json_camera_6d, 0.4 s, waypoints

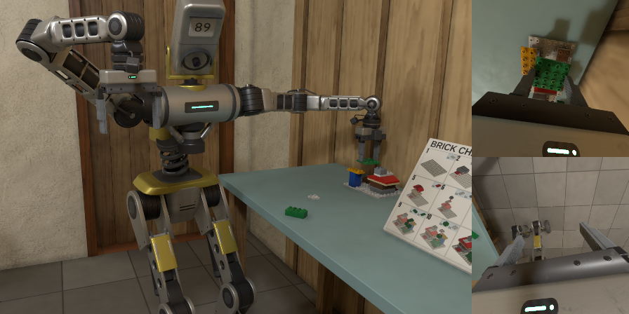R -231 -69 955, -1 97 23, -84 12 -53, 110. L 509 3 1667, -2 97 22, 93 -6 35, 57. Base. Camera 497, 1 -97 -23
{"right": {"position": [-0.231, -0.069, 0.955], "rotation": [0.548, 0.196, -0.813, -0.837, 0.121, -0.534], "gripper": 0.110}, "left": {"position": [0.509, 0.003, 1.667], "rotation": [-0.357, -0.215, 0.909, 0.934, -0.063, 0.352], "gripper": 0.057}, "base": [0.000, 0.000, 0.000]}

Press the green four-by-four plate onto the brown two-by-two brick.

{"right": {"position": [-0.231, -0.069, 0.955], "rotation": [0.548, 0.196, -0.813, -0.836, 0.120, -0.535], "gripper": 0.110}, "left": {"position": [0.526, 0.038, 1.710], "rotation": [-0.430, -0.213, 0.877, 0.903, -0.093, 0.420], "gripper": 0.046}, "base": [0.000, 0.000, 0.000]}
